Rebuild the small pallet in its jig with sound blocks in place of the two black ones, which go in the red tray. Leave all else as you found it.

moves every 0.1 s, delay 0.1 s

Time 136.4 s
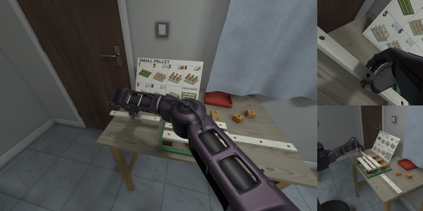C538 R469616367500600499520500598023t513522604i520557605m505557605r492535548l482534543e521564306

R500521499
R500511499
hold
R501501499
hold
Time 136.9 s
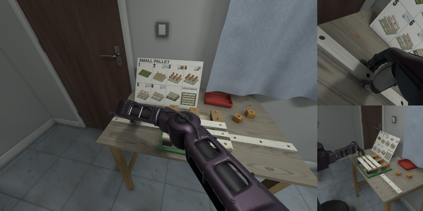C538 R469624367500600500520500598023t513522604i520557605m505557605r492535548l482534543e521568305

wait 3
Rt500510498i499494499m500495499
R500499500t500499500i500499500m500499500
Rt500498500i500502500m500502500
Rt500496500i500504500m500504500
Rt500490500i500511500m500511500r500500501l500500501
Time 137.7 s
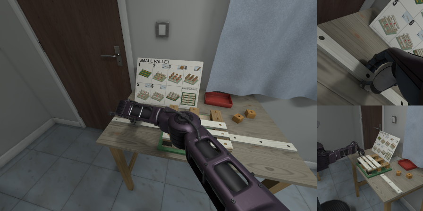C538 R470624367500600500520500598027t513519604i521559605m505559605r492535548l482534543e521568305

R499497499t500490500l500500503
R500487498t500493500m500506500r500499505l500499502
R504476498t500498500r500499504l501499505
R516466496500500500500
R528463494i499500500r500500502
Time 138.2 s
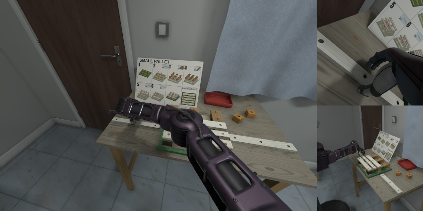C538 R471618367500600500520500598046t513510604i521569605m505568605r492534552l482533548e526564307

R540466492
R546472490r500500502l500500501
R550479489
R551484488r500500502e544439492
R553487488e538430487
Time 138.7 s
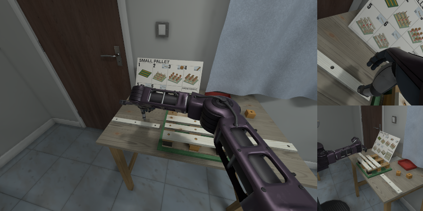C538 R491604362500600501520499598046t513510605i520569605m505568605r492534554l482533550e550550308

R556487488e542449483
R554491488e548482484
R554493489e548492483
R553495489e548495480
R553496488e546496477
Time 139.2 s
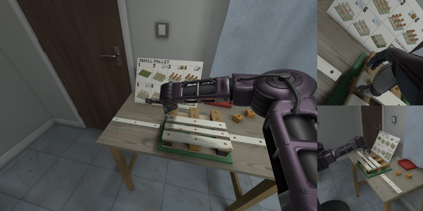C538 R518599357500600500520500598046t513510605i520569605m505568605r492534556l482533550e573536299

R552498488e546502475
R551500488e544509474
R543505490e536511477
R534508492
R519507495
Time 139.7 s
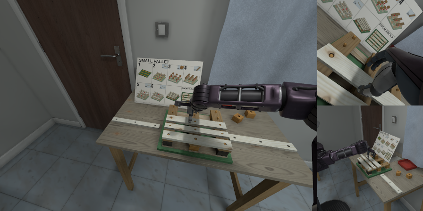C538 R543600352500600500520500598046t513510605i520569605m505568605r492534556l482533550e592539288

hold
hold
hold
R499502500
R500506500
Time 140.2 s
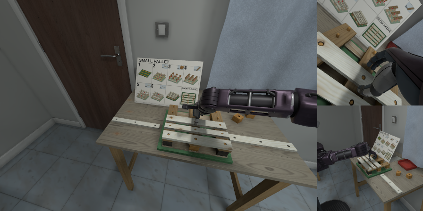C538 R546601351500600500520500598046t513510605i520569605m505568605r492534556l482533550e594540287

R499511500
R499512499
R499508499
R499503499
hold
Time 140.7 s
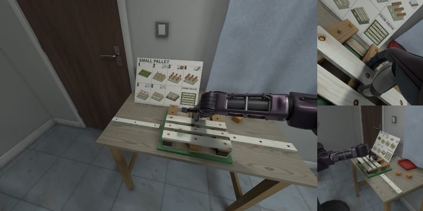C538 R546606351500600500520500598046t513510605i520569605m505568605r492534556l482533550e594543288

hold
Rt500505500i500495500m500495500
hold
Rt500505500i500495500m500495500
Rt500504500i500495500m500495500
Rt500501500i500499500m500499500
